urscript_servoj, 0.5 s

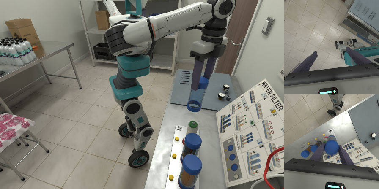R joints 64 134 -48 107 -65 106 -122, 138 -574 321, -1 1 -100, 97 25 -1, 57. L joints 21 126 22 128 -35 99 -137, 223 298 377, 0 0 -100, 0 -100 0, 128. Torso joints 386. Base. Camera -235 -951 633, 27 76 -59, 93 -36 -3
servoj([1.1094, 2.3443, -0.8347, 1.8692, -1.1366, 1.8438, -2.1224]) # right
rq_move(142) # right
servoj([0.3743, 2.1963, 0.3811, 2.2268, -0.6085, 1.7297, -2.3991]) # left
rq_move(0) # left
set_torso([0.386])
set_base([0.000, 0.000, 0.0000])

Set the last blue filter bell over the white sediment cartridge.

servoj([1.1472, 2.3604, -0.9440, 1.7299, -1.2274, 1.8382, -2.4418]) # right
rq_move(161) # right
servoj([0.3756, 2.1959, 0.3810, 2.2259, -0.6082, 1.7313, -2.3996]) # left
